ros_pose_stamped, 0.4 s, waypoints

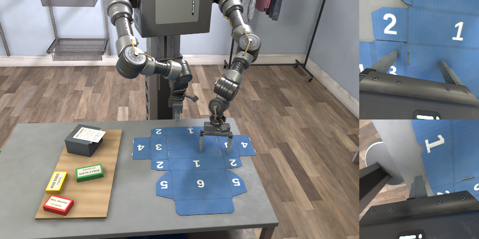R 348 -59 35, 0 0 -100, 95 -32 0, 0. L 591 39 17, 22 -9 -97, -38 -93 0, 110. Base. Camera 1484 -459 876, -77 28 -57, 32 95 4
right_pose: {position: {x: 0.3484, y: -0.0594, z: 0.0350}, orientation: {x: -0.813, y: -0.582, z: 0.001, w: 0.001}}
right_gripper: {position: 0.0000}
left_pose: {position: {x: 0.5906, y: 0.0388, z: 0.0167}, orientation: {x: 0.974, y: -0.192, z: 0.120, w: 0.024}}
left_gripper: {position: 0.1099}
base: {forward: 0.0000, left: 0.0000, turn_left: 0.000}

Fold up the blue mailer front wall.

right_pose: {position: {x: 0.3522, y: -0.0592, z: 0.0292}, orientation: {x: -0.813, y: -0.582, z: 0.002, w: 0.002}}
left_pose: {position: {x: 0.5897, y: 0.0386, z: 0.0051}, orientation: {x: 0.974, y: -0.192, z: 0.118, w: 0.022}}
left_gripper: {position: 0.1100}
base: {forward: -0.0001, left: 0.0000, turn_left: 0.000}
